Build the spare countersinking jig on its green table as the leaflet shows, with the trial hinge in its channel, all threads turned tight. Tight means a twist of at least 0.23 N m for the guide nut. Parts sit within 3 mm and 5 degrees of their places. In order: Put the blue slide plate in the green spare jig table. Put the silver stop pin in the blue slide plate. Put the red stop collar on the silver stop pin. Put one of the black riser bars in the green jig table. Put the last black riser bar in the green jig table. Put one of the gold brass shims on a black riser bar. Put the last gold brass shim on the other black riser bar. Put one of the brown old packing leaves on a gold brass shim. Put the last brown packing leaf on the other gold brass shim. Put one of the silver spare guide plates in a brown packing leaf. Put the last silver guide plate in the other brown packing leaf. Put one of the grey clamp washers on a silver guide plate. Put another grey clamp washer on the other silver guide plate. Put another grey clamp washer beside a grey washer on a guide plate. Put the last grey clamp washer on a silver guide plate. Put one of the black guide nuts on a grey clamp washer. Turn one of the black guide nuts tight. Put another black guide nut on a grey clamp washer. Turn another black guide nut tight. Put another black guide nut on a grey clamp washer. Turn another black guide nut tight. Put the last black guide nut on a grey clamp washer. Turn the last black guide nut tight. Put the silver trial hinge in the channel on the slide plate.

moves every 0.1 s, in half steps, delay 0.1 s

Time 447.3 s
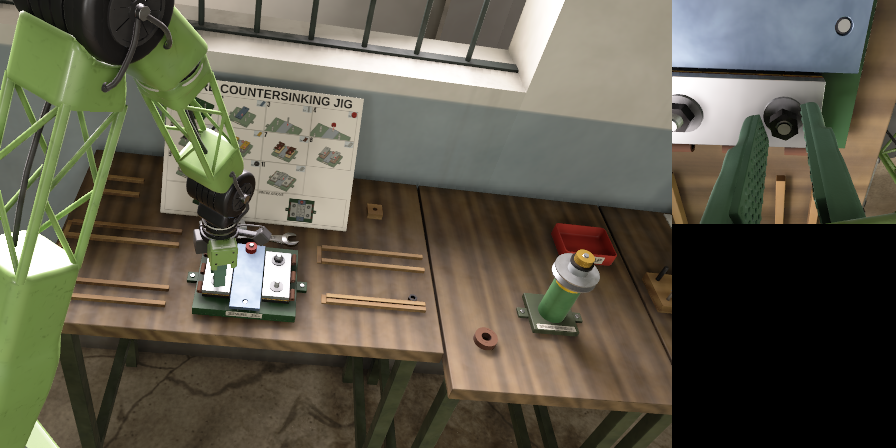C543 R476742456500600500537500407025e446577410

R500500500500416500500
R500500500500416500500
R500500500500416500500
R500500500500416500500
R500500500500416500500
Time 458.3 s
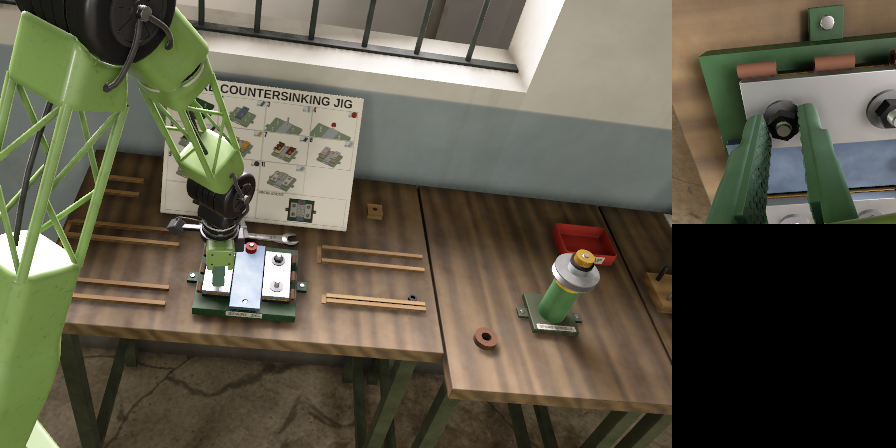C543 R476742456500600500483500599017e446577410

hold
hold
hold
R500500500500504500500
R500500500500532500500
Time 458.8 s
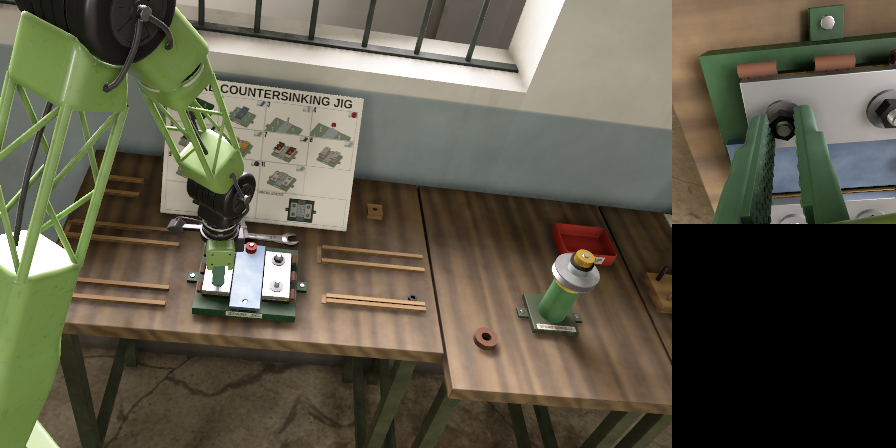C543 R476742456500600500484500599016e446577410

R500500500500564500500
R500500500500580500500
R500500500500584500500
R500500500500584500500
R500500500500584500500
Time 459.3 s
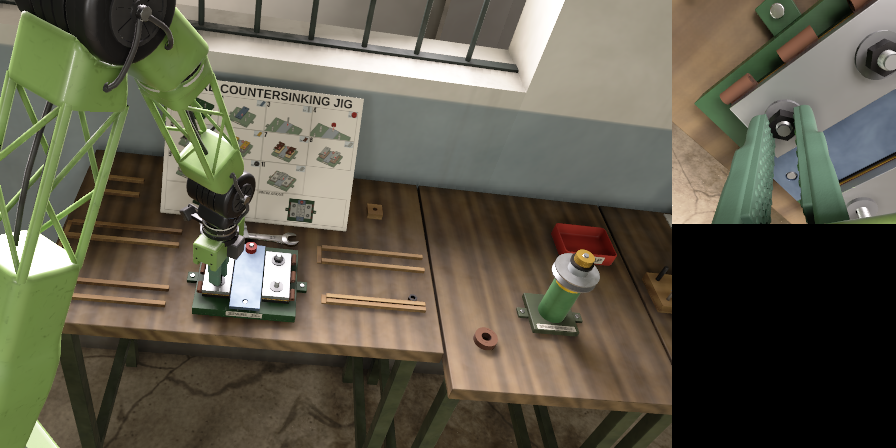C543 R476742456500600500544500590016e446577410

R500500500500584500500
R500500500500584500500
R500500500500584500500
R500500502500584500500
R500500502500584500500
